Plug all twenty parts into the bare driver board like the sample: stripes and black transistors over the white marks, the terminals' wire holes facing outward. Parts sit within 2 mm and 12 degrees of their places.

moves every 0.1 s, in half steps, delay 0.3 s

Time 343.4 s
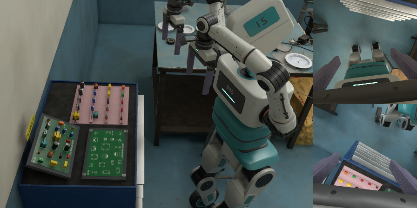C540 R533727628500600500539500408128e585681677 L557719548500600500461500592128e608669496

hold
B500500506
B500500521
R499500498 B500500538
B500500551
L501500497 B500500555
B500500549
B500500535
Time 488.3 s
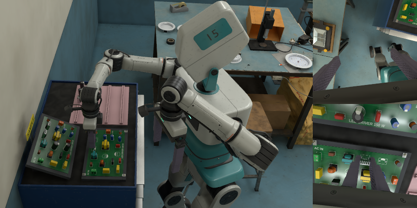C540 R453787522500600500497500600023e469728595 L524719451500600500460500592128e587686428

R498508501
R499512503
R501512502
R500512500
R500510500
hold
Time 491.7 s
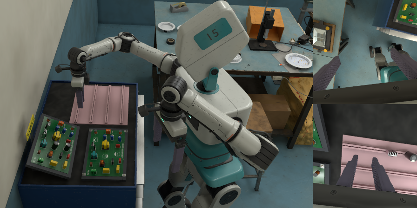C540 R431783584500600500497500600036e481730639 L524719451500600500460500592128e587686428

R495506513
R499504503
R500502500
hold
hold
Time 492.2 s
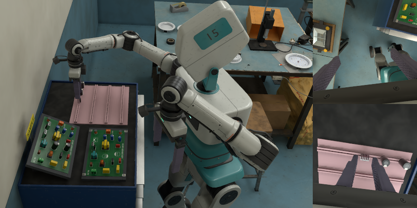C540 R426784599500600499496501600036e484732644 L524719451500600500460500592128e587686428

R499510498502502499500
R499518498
R499522498
R500522500
R500518500
R500514500
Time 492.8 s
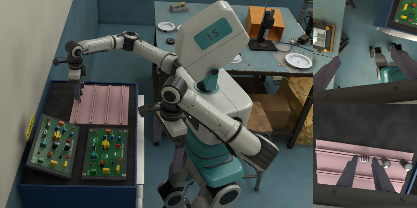C540 R426787598500600500497500600036e484732644 L524719451500600500460500592128e587686428

hold
hold
R500500500
hold
R500500500498500501464
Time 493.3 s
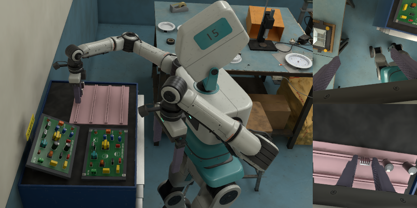C540 R426791598500600500497500600036e484734644 L524719451500600500460500592128e587686428

hold
R500500500500500500500
hold
hold
hold
R500498500
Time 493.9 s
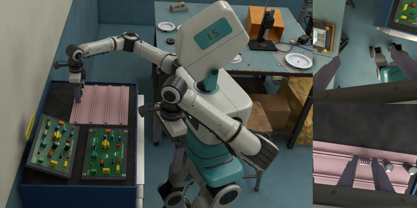C540 R426791598500600500497500600024e485734644 L524719451500600500460500592128e587686428

R500488500
R501478497500496500500
R506466489500484500500
R511462476500466500500
R517470458500442500500
R524480444500420500500e488484481
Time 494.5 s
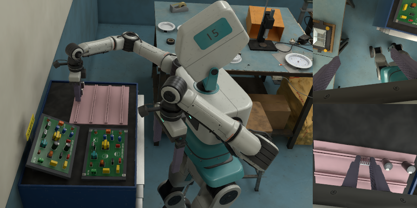C540 R426789598500600500496500600023e484733644 L524719451500600500460500592128e587686428

R530490433500408500500e487488479
R532498430500402500500
R533502430499398498500
R533500428499398498500
R531500429500400500500
